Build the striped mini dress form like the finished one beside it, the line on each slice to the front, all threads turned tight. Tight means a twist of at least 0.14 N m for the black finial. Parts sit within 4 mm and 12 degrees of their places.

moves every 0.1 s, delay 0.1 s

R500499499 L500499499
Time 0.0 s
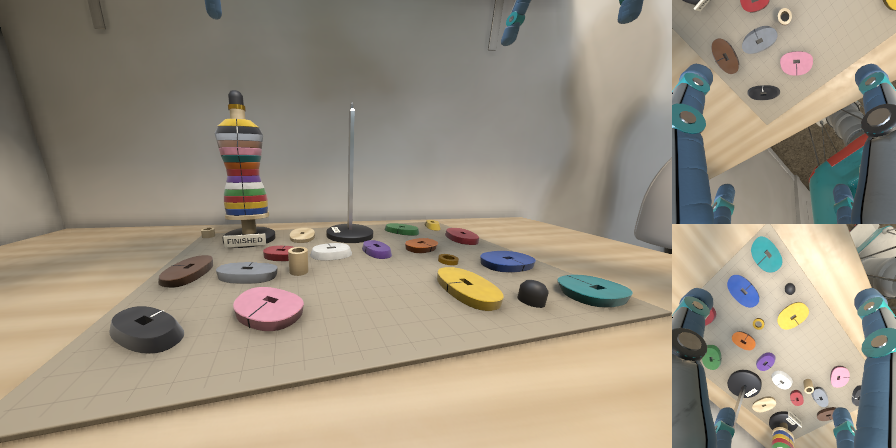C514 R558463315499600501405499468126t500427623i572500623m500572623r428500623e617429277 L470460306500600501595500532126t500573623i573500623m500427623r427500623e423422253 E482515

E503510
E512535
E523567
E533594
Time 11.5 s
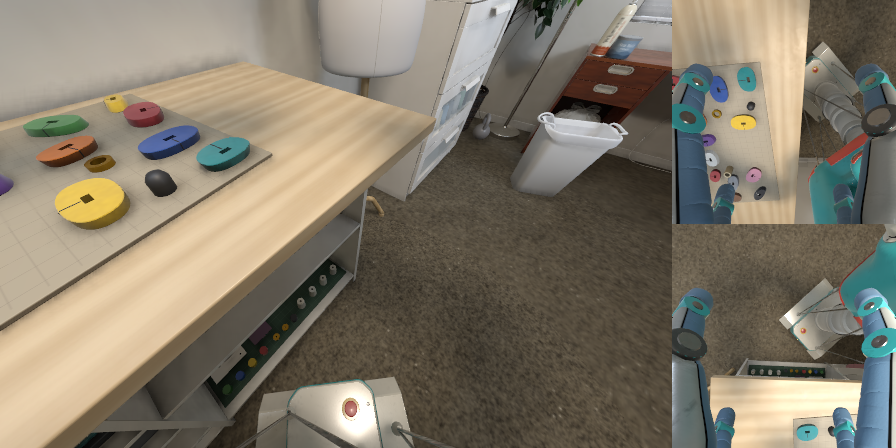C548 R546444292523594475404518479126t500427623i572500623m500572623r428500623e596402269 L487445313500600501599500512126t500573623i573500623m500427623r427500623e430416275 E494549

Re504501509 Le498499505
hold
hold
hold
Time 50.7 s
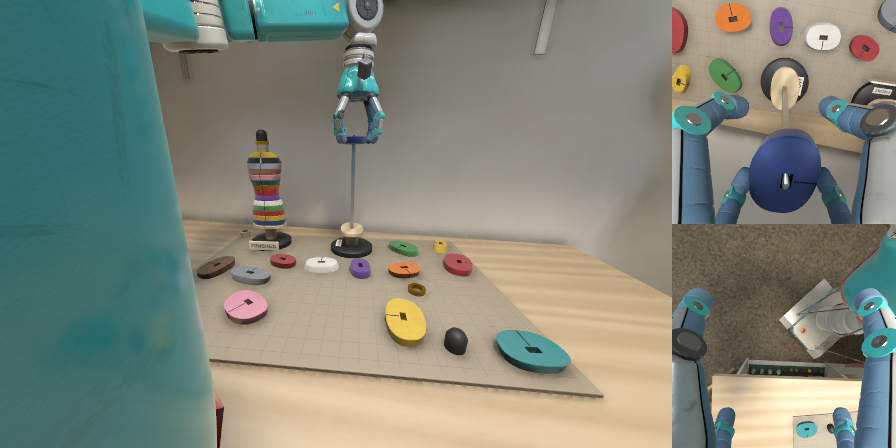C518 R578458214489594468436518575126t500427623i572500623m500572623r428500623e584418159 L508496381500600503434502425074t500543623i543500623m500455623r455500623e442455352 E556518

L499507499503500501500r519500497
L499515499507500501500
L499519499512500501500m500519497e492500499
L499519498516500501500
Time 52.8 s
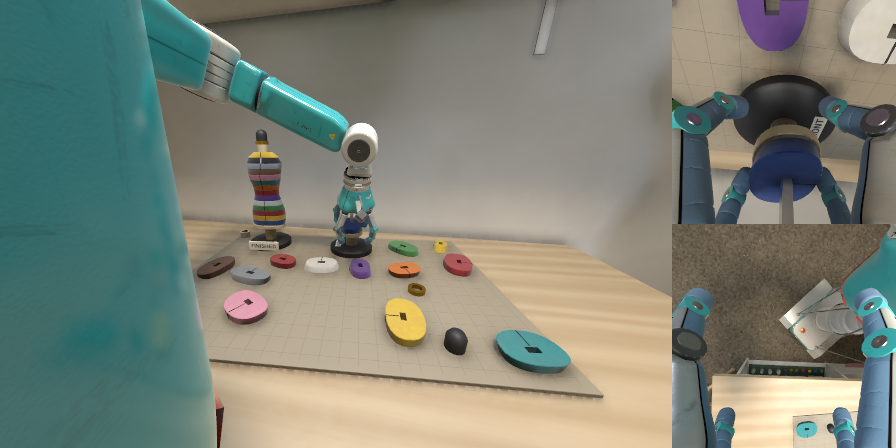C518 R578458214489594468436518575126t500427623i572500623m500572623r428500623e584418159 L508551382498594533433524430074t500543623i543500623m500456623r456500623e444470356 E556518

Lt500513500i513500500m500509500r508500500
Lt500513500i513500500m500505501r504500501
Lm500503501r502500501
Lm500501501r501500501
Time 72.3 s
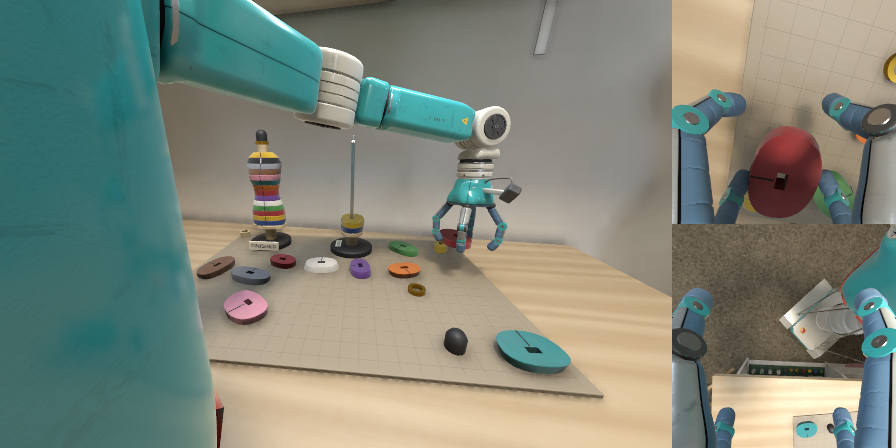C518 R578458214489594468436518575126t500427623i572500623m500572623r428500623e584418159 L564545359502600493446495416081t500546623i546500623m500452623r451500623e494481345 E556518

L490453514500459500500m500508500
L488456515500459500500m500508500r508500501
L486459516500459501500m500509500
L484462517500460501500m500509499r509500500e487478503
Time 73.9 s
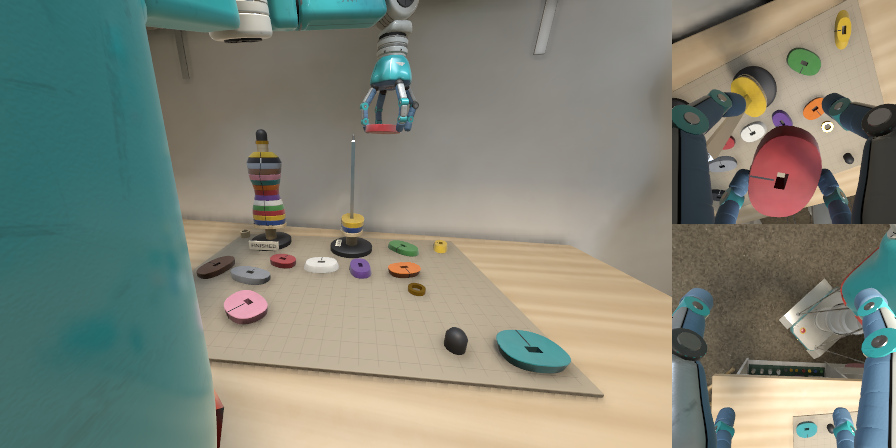C518 R578458214489594468436518575126t500427623i572500623m500572623r428500623e584418160 L525490386503600506594495533080t500546623i546500623m500452623r452500623e459451351 E556518

L467494501500464500500e473494498
L474497499500472501500
L482498498500480500500r512500499
L490499499500489500500m500514499r513500499
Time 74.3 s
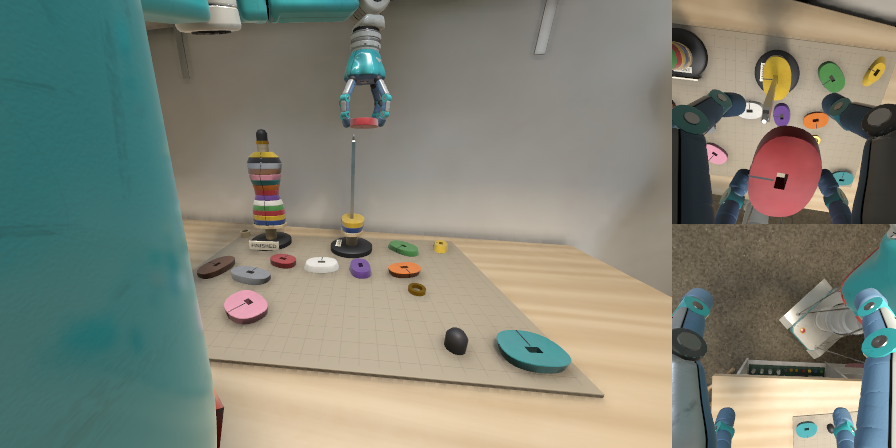C518 R578458214489594468436518575126t500427623i572500623m500572623r428500623e584418160 L511487387499600507566495575080t500546623i546500623m500452623r453500623e448449351 E556518

Lm500514498
hold
Lm500515498
Lr514500499
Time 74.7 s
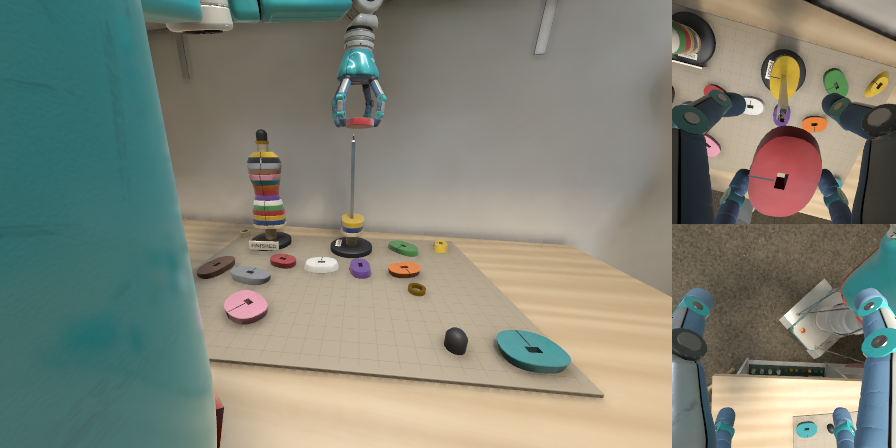C518 R578458214489594468436518575126t500427623i572500623m500572623r428500623e584418159 L508487387499600507558495581080t500546623i546500623m500453623r453500623e446449351 E556518

hold
L499500505
L497501514500502499500m500515498
L496502520500503499500r515500499
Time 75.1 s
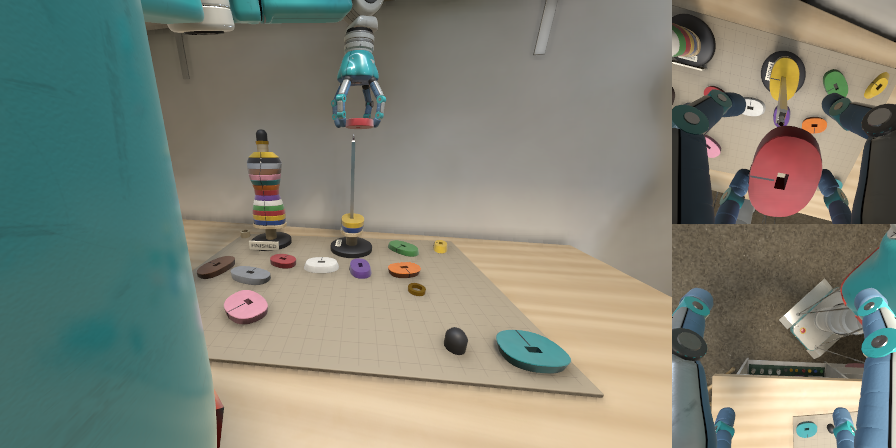C518 R578458214489594468436518575126t500427623i572500623m500572623r428500623e584418160 L508488388499600507558495581080t500546623i546500623m500453623r452500623e446449351 E556518

L497502521
L498501516500502499500m500515498
L498501510m500516498r516500499
L498503505
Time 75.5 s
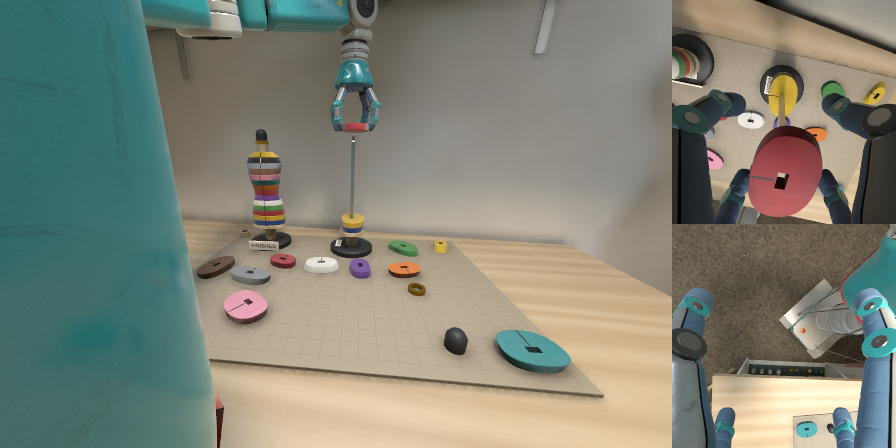C518 R578458214489594468436518575126t500427623i572500623m500572623r428500623e584418159 L507489396500600506561495579079t500546623i546500623m500453623r452500623e449450351 E556518

L499508502
L499512500r517500499
L499512499
L499508499r517500498
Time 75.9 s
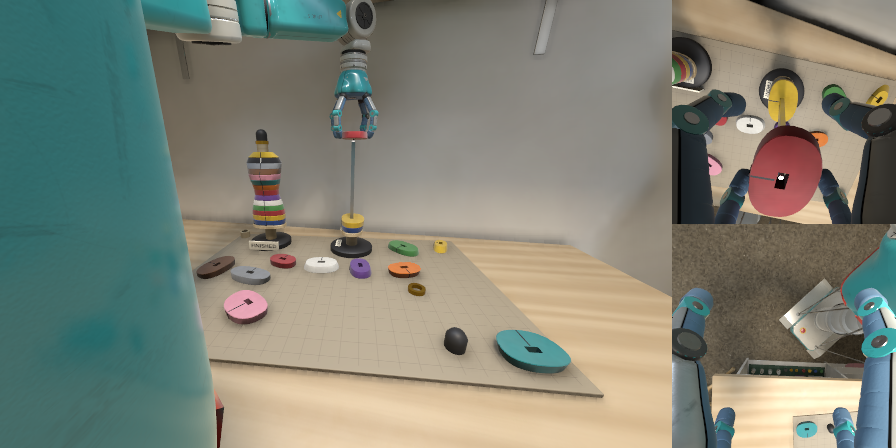C518 R578458214489594468436518575126t500427623i572500623m500572623r428500623e584418159 L507494397500600507561495579079t500546623i546500623m500453623r452500623e449452352 E556518

L499503499
Lr518500498
Lm500517499
hold
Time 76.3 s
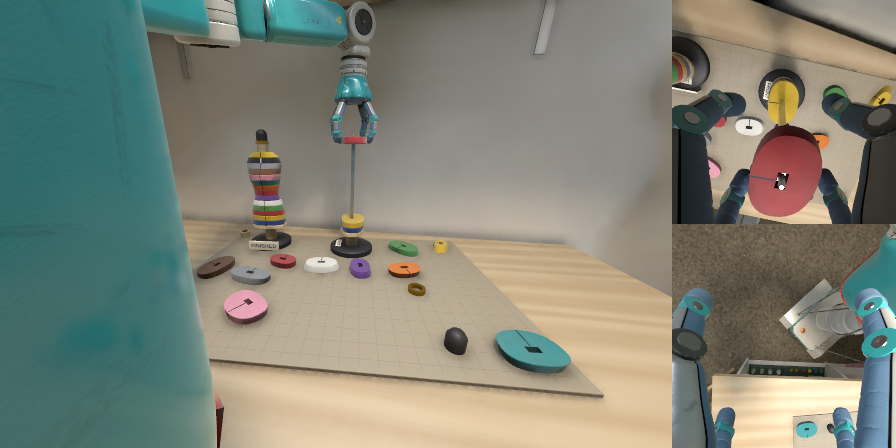C518 R578458214489594468436518575126t500427623i572500623m500572623r428500623e584418159 L507495397500600507561494579079t500546623i546500623m500453623r453500623e448453352 E556518

L499503500498500500500
L499511500496500500500m500518498r518500497
L500516501491500499500
L500516502486500498500
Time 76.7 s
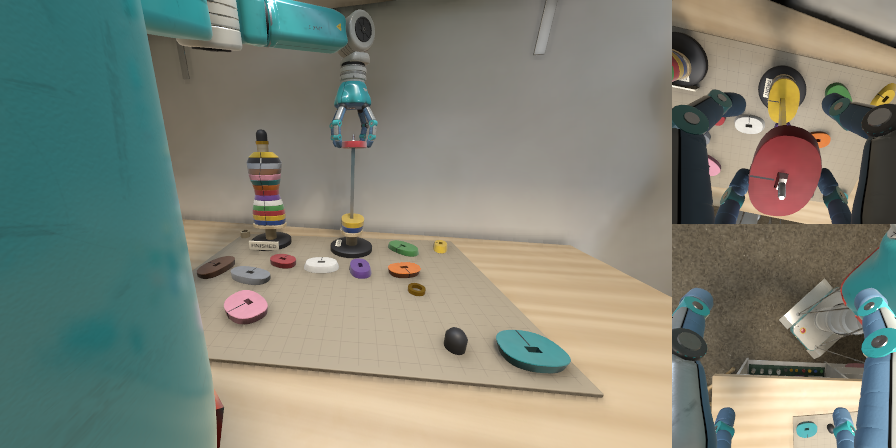C518 R578458214489594468436518575126t500427623i572500623m500572623r428500623e584418160 L507499397500600502561498579080t500546623i546500623m500453623r453500623e449454353 E556518

L499515501484500497500
L499515501483500498500
L499516502482501498500m500519497r518500497
L500518502483501498500
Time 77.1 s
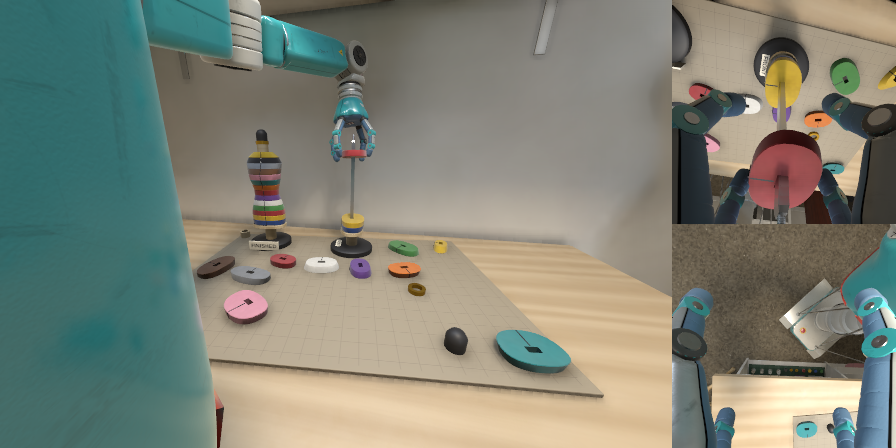C518 R578458214489594468436518575126t500427623i572500623m500572623r428500623e584418159 L507506397504597477562516577080t500546623i546500623m500453623r453500623e457460354 E556518

L499524500488500499500
L499533499m500519497
L498539500501499500500
L498541500503500500500
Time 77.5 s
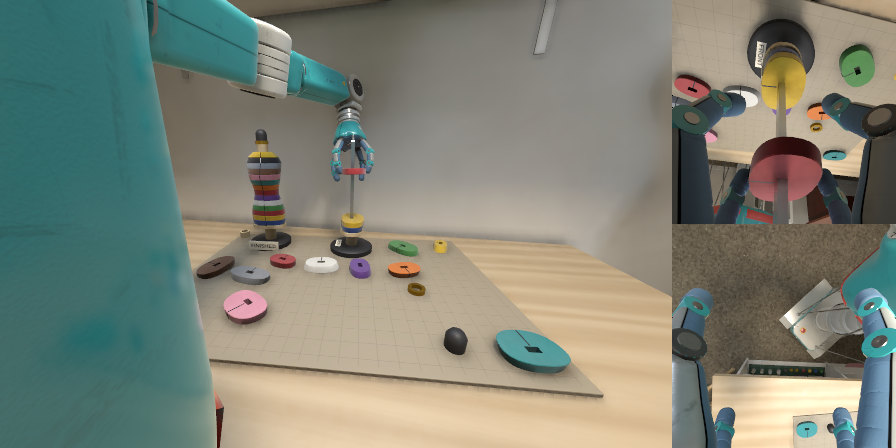C518 R578458214489594468436518575126t500427623i572500623m500572623r428500623e584418159 L507519397505593463562526574079t500546623i546500623m500453623r454500623e467469355 E556518

L499541500503500500500m500519497
L499541500504500500500m500519497r519500497
L499535499
L499526499502499500500
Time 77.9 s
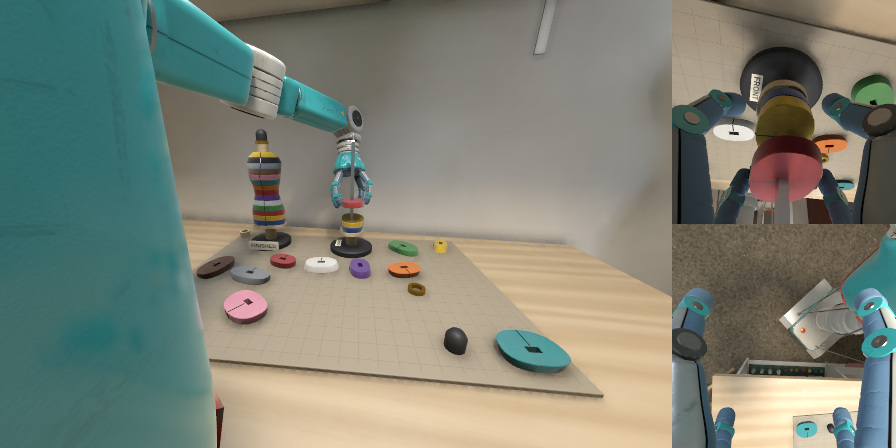C518 R578458214489594468436518575126t500427623i572500623m500572623r428500623e584418159 L507538397505594468562522575079t500546623i546500623m500454623r453500623e463476356 E556518

L499516500502499500500
L499505500501500500500m500519497
Lr520500498
hold
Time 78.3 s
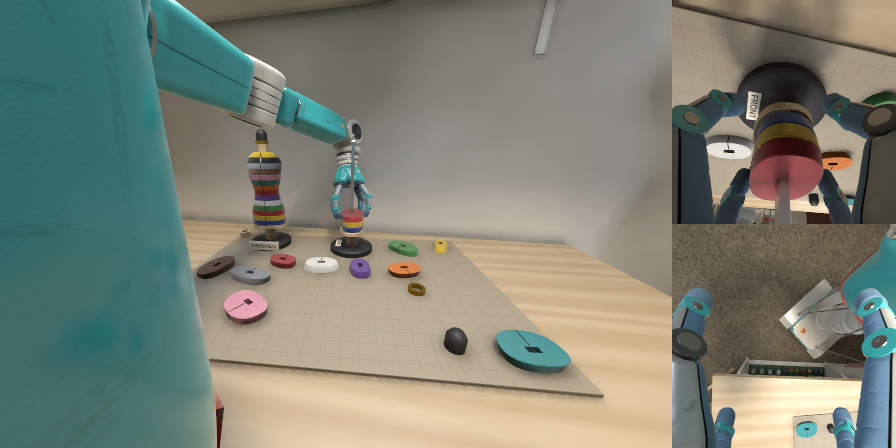C518 R578458214489594468436518575126t500427623i572500623m500572623r428500623e584418159 L507544397505595469562521576079t500546623i546500623m500454623r453500623e462480356 E556518

hold
Lt500509500i509500500m500511500r511500500
Lt500513500i513500500m500504501r505500501
Lm500502502r503500502
L500499499m500500501r502500501
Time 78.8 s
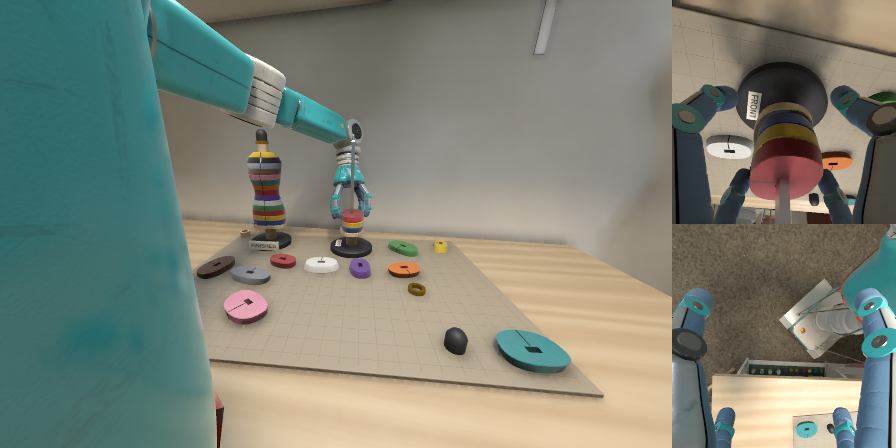C518 R578458214489594468436518575126t500427623i572500623m500572623r428500623e584418159 L507544397505595469562521576090t500556624i555500624m500452624r452500624e462480356 E556518

Lm500498501r500500501
Lm500497501r498500501
Lm500495500r496500500
Lm500494499r495500500
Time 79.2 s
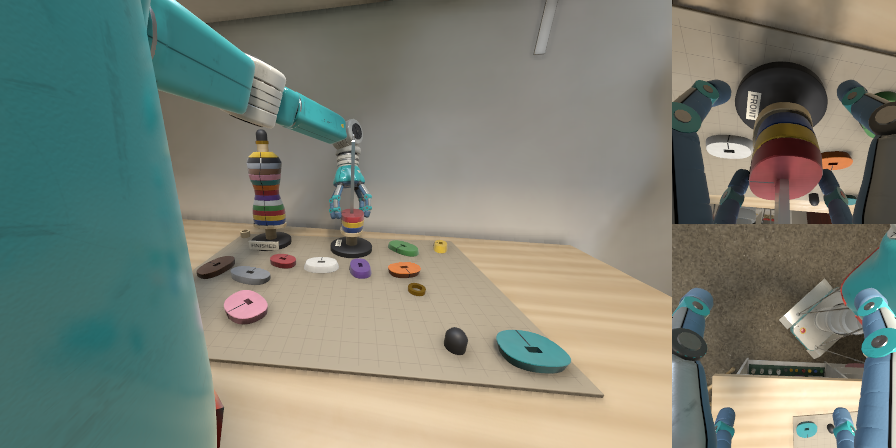C518 R578458214489594468436518575126t500427623i572500623m500572623r428500623e584418159 L507544397505595469562521576096t500559623i558500623m500449625r450500625e462480356 E556518

Lm500493499r493500499
Lm500494499r494500499
Lm500496499
Lr497500499
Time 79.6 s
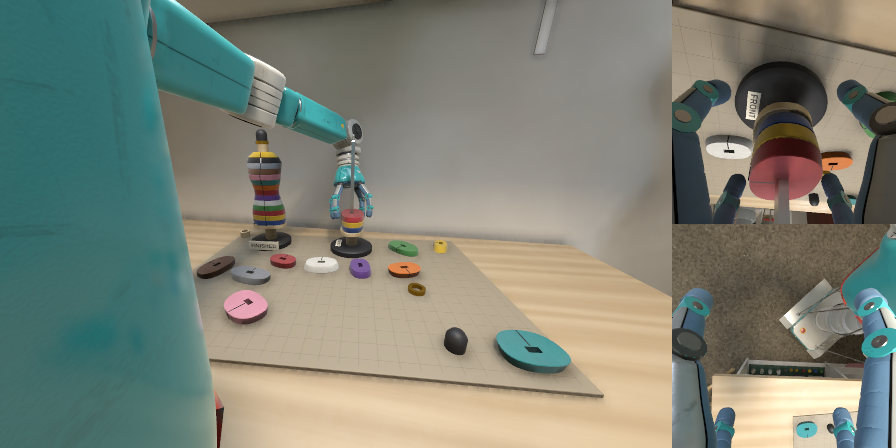C518 R578458214489594468436518575126t500427623i572500623m500572623r428500623e584418159 L507544397505595469562521576103t500559623i559500623m500442624r443500624e462480356 E556518

L499491501
L499477504
L500462506502504500500
L502450507504511500500
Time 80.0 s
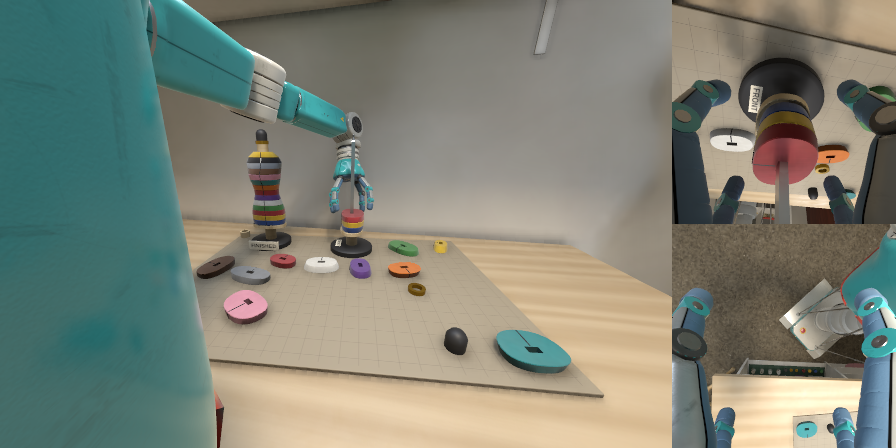C518 R578458214489594468436518575126t500427623i572500623m500572623r428500623e584418159 L507538398505595469562521575104t500559623i559500623m500441623r441500623e463478356 E556518

L504446505507520500500
L508449500509528500500e505470495
L512458497510534499500e504474496
L517472496508537498500e508483495
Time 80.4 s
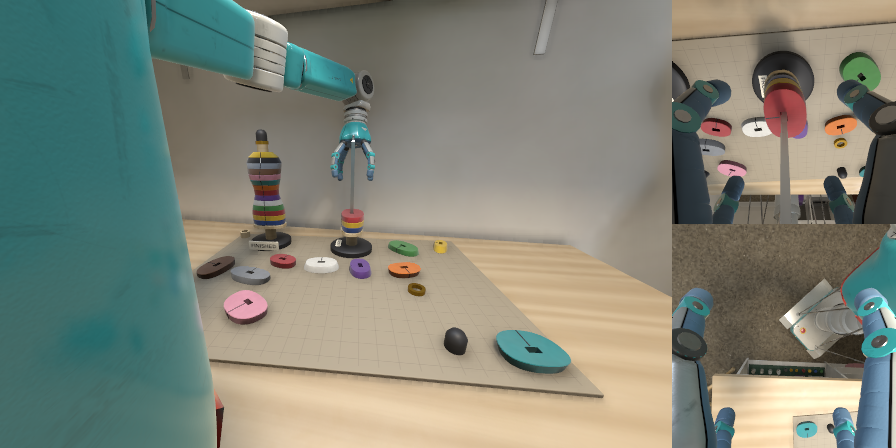C518 R578458214489594468436518575126t500427623i572500623m500572623r428500623e584418159 L509516400496598480585513552104t500559623i559500623m500441623r441500623e466467354 E556518

L523488496506537497500
L529501496504538497500
L531512496502538498500
L533520496501538498500
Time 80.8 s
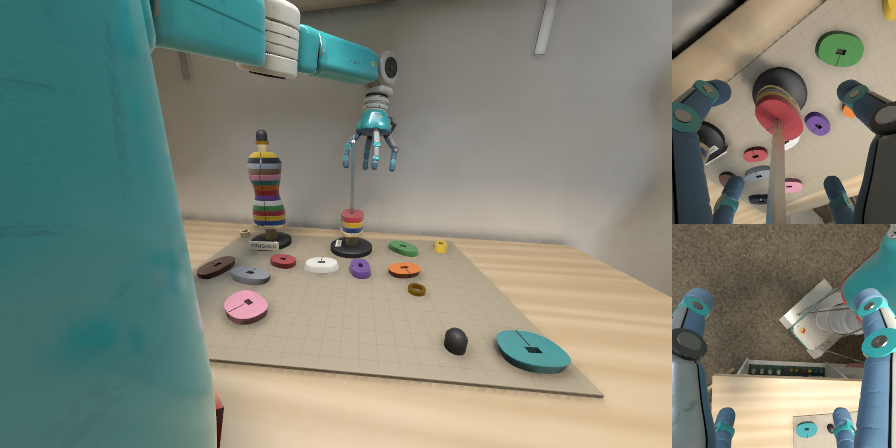C518 R578458214489594468436518575126t500427623i572500623m500572623r428500623e584418159 L520513399492599492600508498104t500559623i559500623m500441623r441500623e471463353 E556518

L532526493501538498500
L530529490501538498500
L526531487501538498500
L524533484501538497500
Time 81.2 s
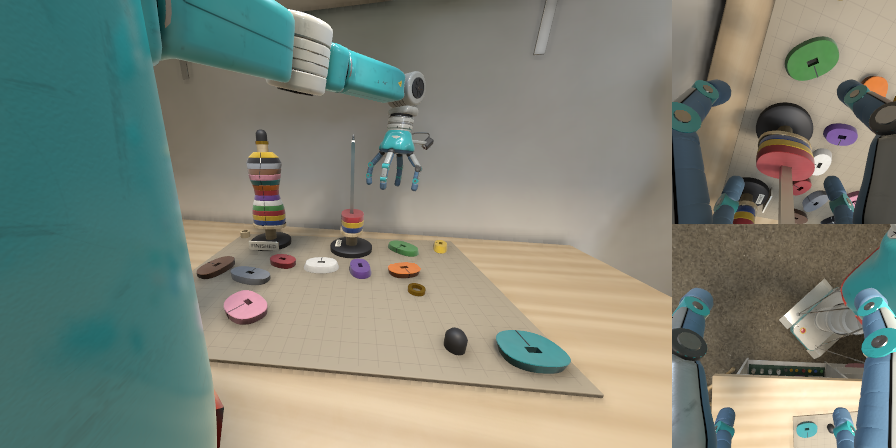C518 R578458214489594468436518575126t500427623i572500623m500572623r428500623e584418159 L534525396492600498583506444104t500559623i559500623m500441623r441500623e483469350 E556518

L521535482500538497500
L518535480499538497500
L515534480499537496500
L513533481499535496500
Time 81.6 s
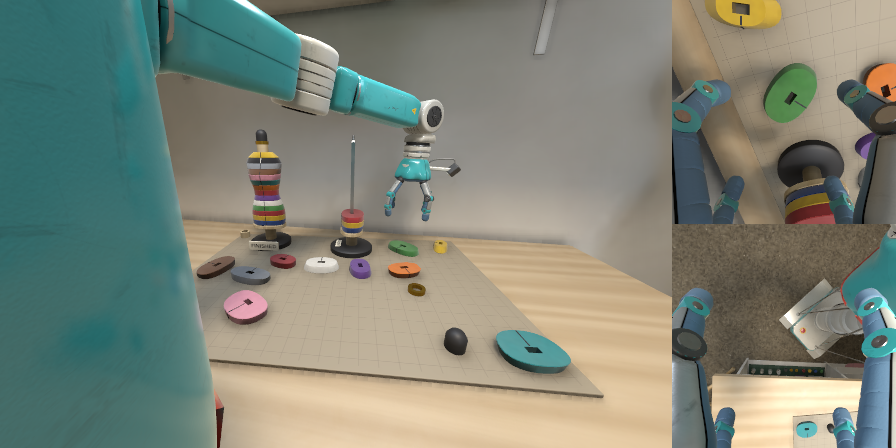C518 R578458214489594468436518575126t500427623i572500623m500572623r428500623e584418159 L544541388496600502538503408104t500559623i559500623m500441623r441500623e485476349 E556518

L510528483498529497500
L506522487498522498500
L503513492499514499500
hold
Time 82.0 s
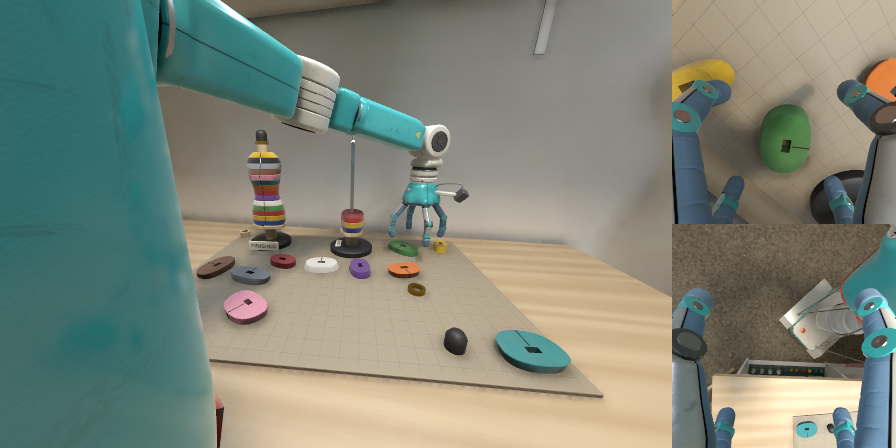C518 R578458214489594468436518575126t500427623i572500623m500572623r428500623e584418159 L548553382500600500497500400104t500559623i559500623m500441623r441500623e485484349 E556518

hold
hold
hold
L499510500t500497500i497500500m500504500r503500500
L498520499t500496500i496500500r504500500
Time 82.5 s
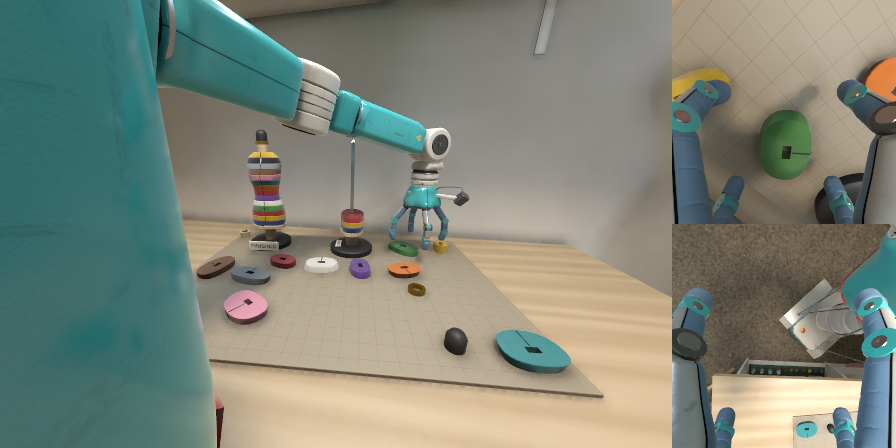C518 R578458214489594468436518575126t500427623i572500623m500572623r428500623e584418159 L548553381500600500497500400104t500559623i559500623m500441623r441500623e485484349 E556518

L498523499t500493500i491500501m500508501r508500501
L499518500t500501500i499500500m500501500r501500500
L499509499t500497500i494500500m500506500r506500500
L499502499t500502499i502500499m500498499r499500499
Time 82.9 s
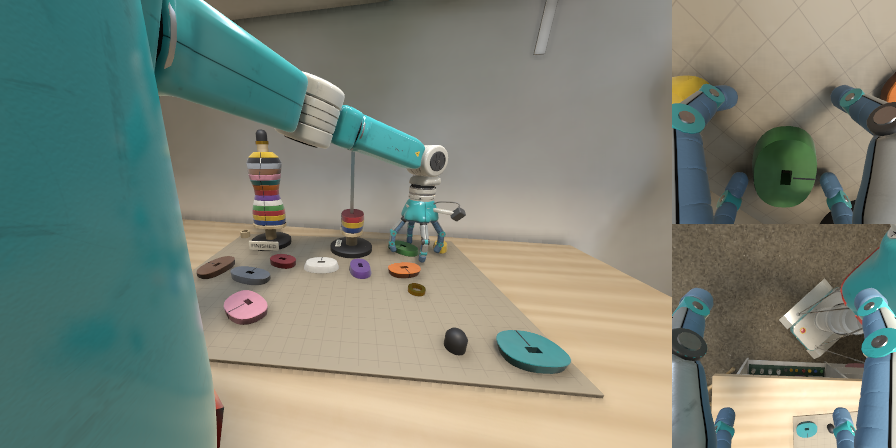C518 R578458214489594468436518575126t500427623i572500623m500572623r428500623e584418159 L548563381500600500497500400095t500555624i553500624m500446624r446500624e487489348 E556518

Lt500501500
Li504500500r497500500
Lt500495500i495500500m500504500r504500500
Lt500487500i489500500m500511500r511500500
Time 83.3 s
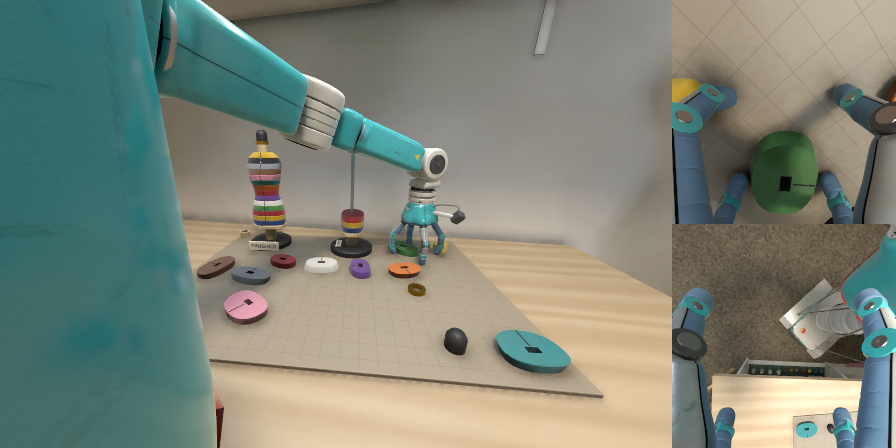C518 R578458214489594468436518575126t500427623i572500623m500572623r428500623e584418160 L548563381500600500497500400096t500556623i554500623m500446623r446500623e487489348 E556518

Lt500495500i493500500m500507500r507500500
Lt500491499i484500499m500516499r516500499
Lt500485497i476500496m500525496r524500496
Lt500484497i475500495m500526495r525500495
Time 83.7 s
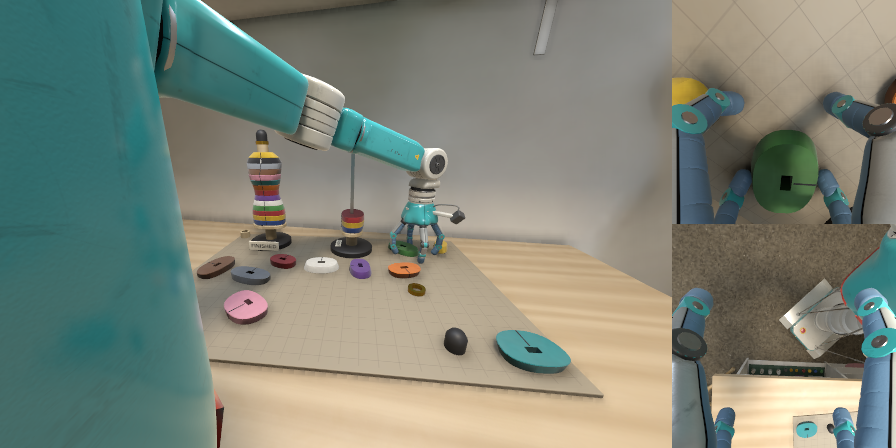C518 R578458214489594468436518575126t500427623i572500623m500572623r428500623e584418159 L548563381500600500497500400076t500544623i542500623m500454623r454500623e487489348 E556518

L499497499t500502501i506500501m500502500r502500500
L499484500500501499500m500502501
L499468501500504499500m500503501r502500501
L496454503500515500500m500505500r504500500
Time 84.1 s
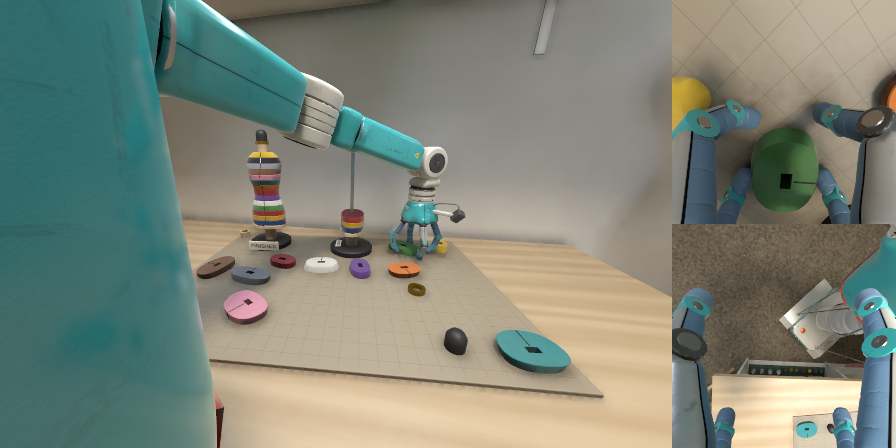C518 R578458214489594468436518575126t500427623i572500623m500572623r428500623e584418159 L548561381500600500496500400072t500540623i536500623m500454623r454500623e486488348 E556518

L492449504500526500500r505500500
L487452505500526500500m500506500r506500500e483472507
L481457506500521500500e480475507
L474455507500517500500m500507500r507500500e472474507
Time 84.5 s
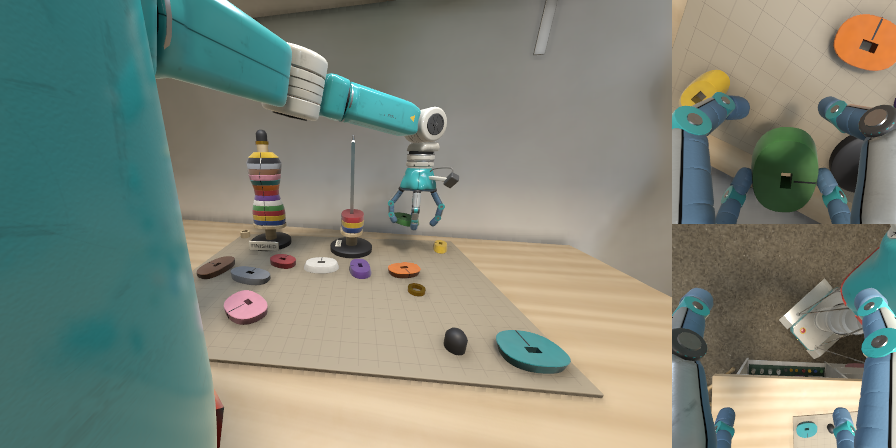C518 R578458214489594468436518575126t500427623i572500623m500572623r428500623e584418159 L544541383500600500466500406075t500542623i543500623m500454623r454500623e480477351 E556518

L468451508500514500500m500507499
L465449508500512500500m500508499r508500499
L464449508500511500500
L464449508499510500500m500508499r509500499
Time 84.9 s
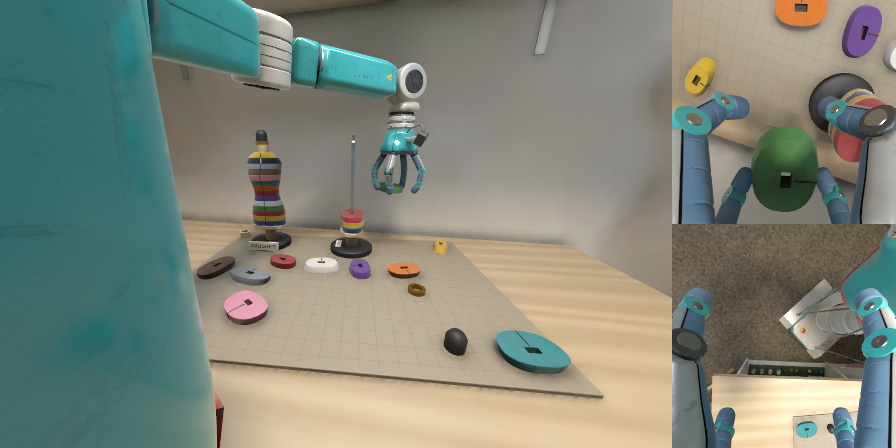C518 R578458214489594468436518575126t500427623i572500623m500572623r428500623e584418159 L532521387501600501446501416074t500542623i543500623m500455623r454500624e466465354 E556518

L465450508499509501500m500509499
L466452508500509501500r509500499
L468455507500508500500m500510499r510500499
L474464506500506500500
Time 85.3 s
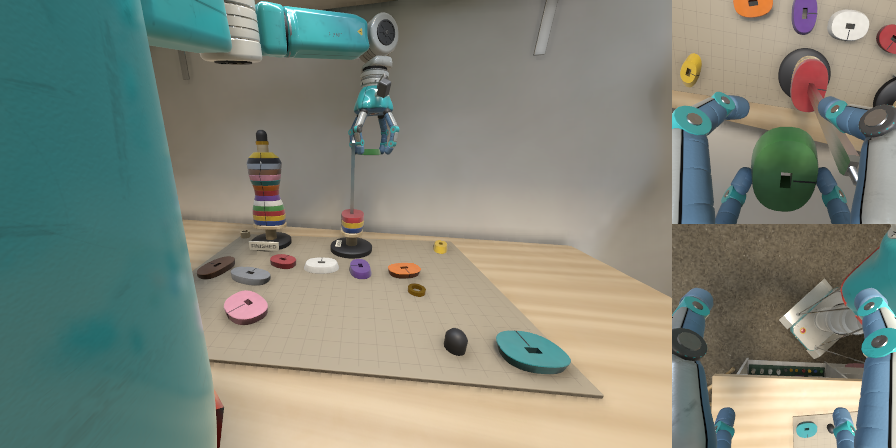C518 R578458214489594468436518575126t500427623i572500623m500572623r428500623e584418159 L516500390500600500434500425074t500542623i543500623m500455623r455500623e454457354 E556518

L481475504500504501500
L490487502m500512498r509500499
L497495500500501500500m500512498
Lm500512498
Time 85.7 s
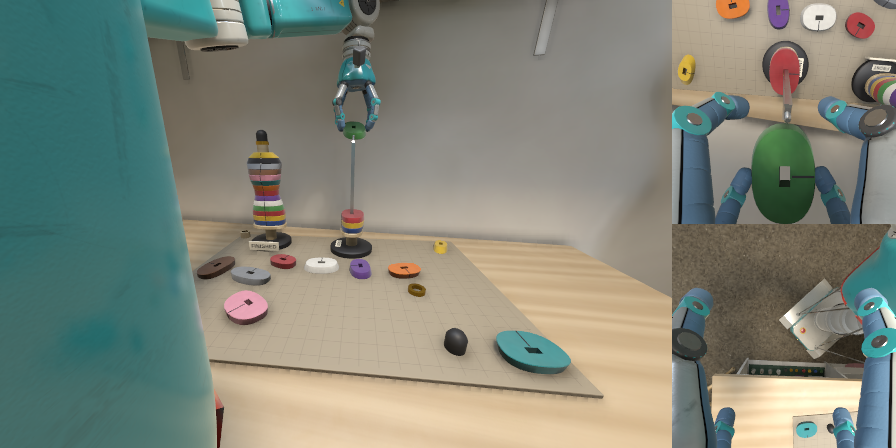C518 R578458214489594468436518575126t500427623i572500623m500572623r428500623e584418160 L508488392500600500429500430074t500542623i543500623m500455623r456500623e450453353 E556518

Lm500512499
L500498498499500500500m500513499
L499497491492502499500r510500498
L498496485485504499500m500513498
